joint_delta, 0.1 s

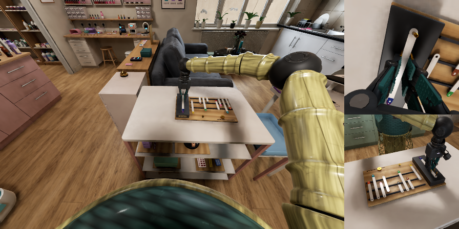R joints 108 8 64 74 -60 -79 -134, 810 118 68, -12 -2 -99, 19 -98 0, 13. Torso joints 465. Camera 129 21 577, 69 18 -70, 26 -97 0

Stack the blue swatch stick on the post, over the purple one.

R500500500500500500500515
